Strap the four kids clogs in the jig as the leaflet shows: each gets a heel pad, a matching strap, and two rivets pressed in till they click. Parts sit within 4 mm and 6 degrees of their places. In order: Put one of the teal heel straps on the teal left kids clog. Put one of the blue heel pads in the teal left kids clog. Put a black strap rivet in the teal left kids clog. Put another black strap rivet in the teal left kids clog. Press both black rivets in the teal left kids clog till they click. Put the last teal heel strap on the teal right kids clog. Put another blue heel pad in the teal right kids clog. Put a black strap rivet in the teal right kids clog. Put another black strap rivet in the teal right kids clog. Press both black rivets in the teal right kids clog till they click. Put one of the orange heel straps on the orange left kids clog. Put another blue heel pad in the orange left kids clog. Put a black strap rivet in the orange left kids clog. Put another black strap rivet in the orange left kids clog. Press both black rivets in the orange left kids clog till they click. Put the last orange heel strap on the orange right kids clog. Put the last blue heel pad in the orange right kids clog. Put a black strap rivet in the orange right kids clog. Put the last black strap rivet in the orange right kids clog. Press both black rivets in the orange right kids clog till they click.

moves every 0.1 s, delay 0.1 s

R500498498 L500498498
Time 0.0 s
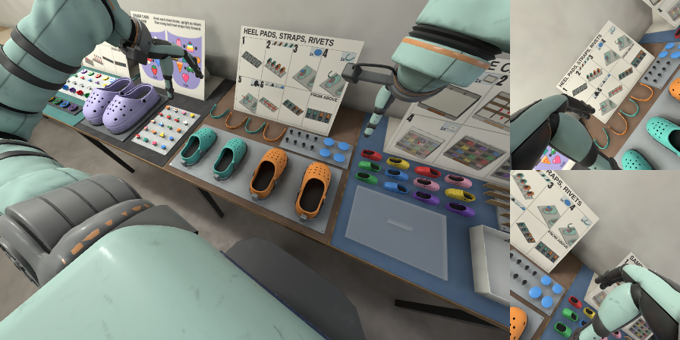C559 R558568320500600500557500582080t513490603i518589604m503590605e580488245 L453564353500600500443500418081t513510603i518411604m503411605e383550297

R500495498 L500495498e499495499
R500487498e503495499 L500487498e498483497
R500479497501500500500e505491498 L500479497501500500500e497474496
R500475497e504487498 L500475497e498472497
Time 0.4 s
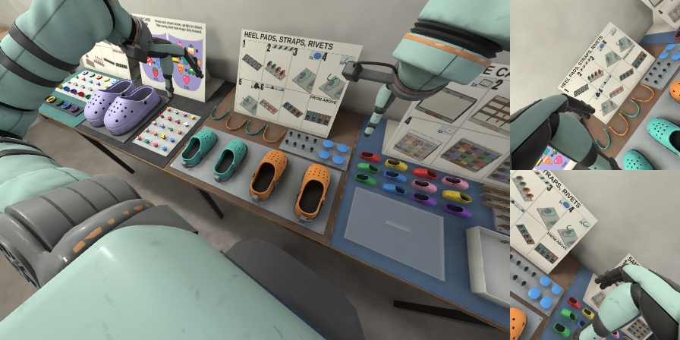C558 R558566321500600501557499582080t513490603i518589604m503590605e582489244 L454563354500600500443500418081t513510603i518411604m503411605e383547297

R500476498e502486500 L500475498e498471498
R500482499e501487502 L500480499e498472498
R501490500e502492504 L501489500e499479498
R502497501e502499503
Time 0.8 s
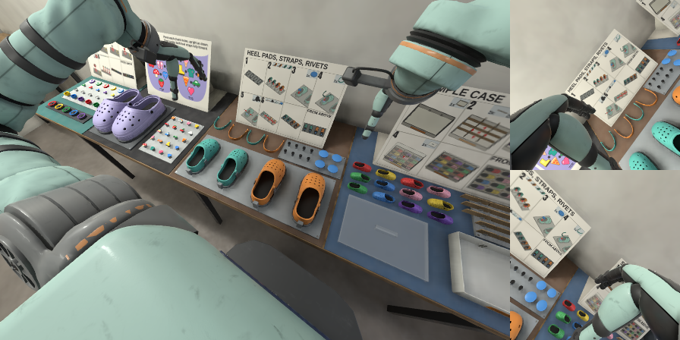C557 R561568325500600501557499582080t513490603i518589604m503590605e585493248 L456564358500600501443501418081t513510603i518411604m503411605e385547300

Re501503502
hold
R500497498500500500500 L500497499500500500500
L500498498
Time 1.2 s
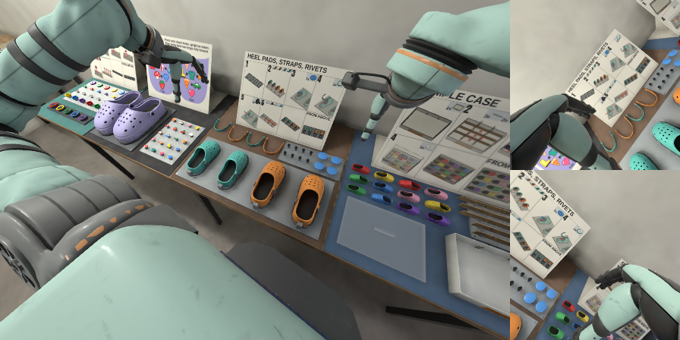C557 R562569325500600501557500582080t513490603i518589604m503590605e586494248 L456565358500600500443500418081t513510603i518411604m503411605e385546300

B500502501
B500509503
B501521506
B501533510
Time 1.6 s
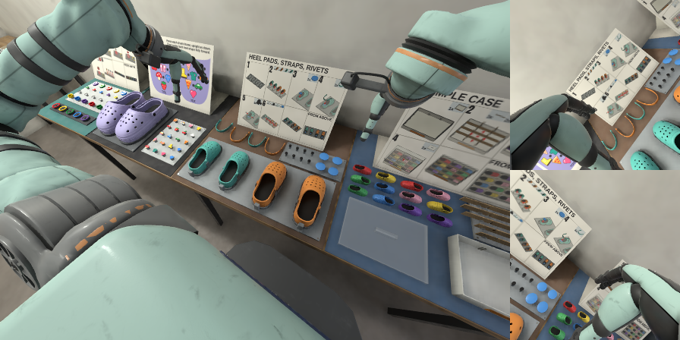C556 R561569326499600501557500582080t513490603i518589604m503590605e584494251 L456565359499600501443500418081t513510603i518411604m503411605e383546302

B501543513
B501551515
B501557517
B500560518
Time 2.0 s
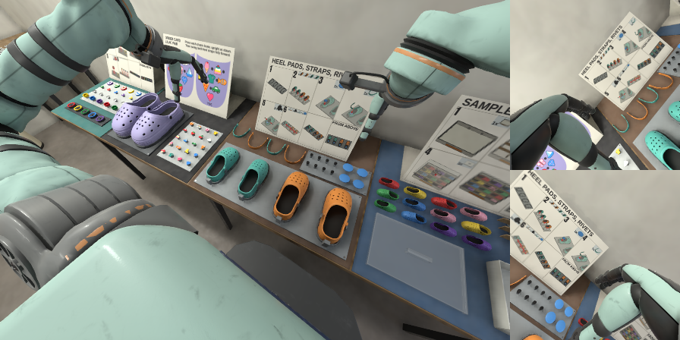C557 R561569325500600500557500582080t513490603i518589604m503590605e588494246 L456565358500600500443500418081t513510603i518411604m503411605e388546299

B500560519
B501558518
B501554516
B501546514
